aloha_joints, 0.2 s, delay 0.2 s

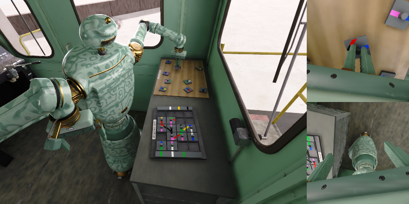R joints 152 74 -106 122 -115 141 -144, 363 -340 251, 0 1 -100, -64 -77 -1, 110. L joints 72 121 -73 118 125 -87 -58, 264 563 61, 1 0 -100, -99 -14 -1, 11. Torso joints 238. Base. Camera 707 -410 662, -43 58 -69, 83 56 -5
[1.251, 2.111, -1.274, 2.056, 2.176, -1.525, -1.018, 0.10, 2.658, 1.287, -1.850, 2.123, -2.007, 2.462, -2.508, 1.00, 0.238, 0.000, 0.000, 0.000]

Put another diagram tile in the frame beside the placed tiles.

[1.206, 1.948, -1.072, 2.226, 2.211, -1.673, -0.873, 0.00, 2.653, 1.289, -1.851, 2.123, -2.007, 2.455, -2.506, 1.00, 0.239, 0.000, 0.000, 0.000]
